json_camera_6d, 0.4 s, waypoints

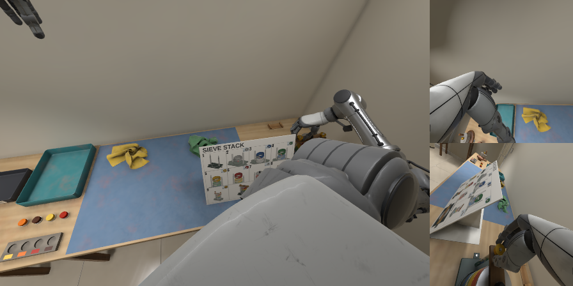R 419 -29 785, 0 62 79, -97 -20 16, 23, tips 15 30 134, 25 69 135, 7 70 135, -12 67 132. L -397 -265 354, 0 62 78, 69 57 -45, 104, tips 9 10 133, 25 -112 135, 6 -113 135, -11 -113 131. Base. Head -43 52. Camera 784, 0 -62 -79
{"right": {"position": [0.419, -0.029, 0.785], "rotation": [-0.261, 0.760, -0.595, -0.965, -0.204, 0.162], "gripper": 0.023, "thumb": [0.015, 0.030, 0.134], "index": [0.025, 0.069, 0.135], "middle": [0.007, 0.070, 0.135], "ring": [-0.012, 0.067, 0.132]}, "left": {"position": [-0.397, -0.265, 0.354], "rotation": [0.726, -0.539, 0.427, 0.687, 0.570, -0.451], "gripper": 0.104, "thumb": [0.009, 0.010, 0.133], "index": [0.025, -0.112, 0.135], "middle": [0.006, -0.113, 0.135], "ring": [-0.011, -0.113, 0.131]}, "base": [0.000, 0.000, 0.000], "head": [-0.758, 0.900]}

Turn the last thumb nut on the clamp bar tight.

{"right": {"position": [0.419, -0.027, 0.783], "rotation": [-0.875, 0.380, -0.299, -0.484, -0.687, 0.542], "gripper": 0.005, "thumb": [0.016, 0.048, 0.129], "index": [0.024, 0.060, 0.132], "middle": [0.006, 0.065, 0.133], "ring": [-0.012, 0.065, 0.132]}, "left": {"position": [-0.397, -0.264, 0.352], "rotation": [0.726, -0.540, 0.425, 0.687, 0.570, -0.450], "gripper": 0.104, "thumb": [0.009, 0.010, 0.133], "index": [0.025, -0.112, 0.135], "middle": [0.006, -0.113, 0.135], "ring": [-0.011, -0.113, 0.131]}, "base": [0.000, 0.000, 0.001], "head": [-0.757, 0.900]}
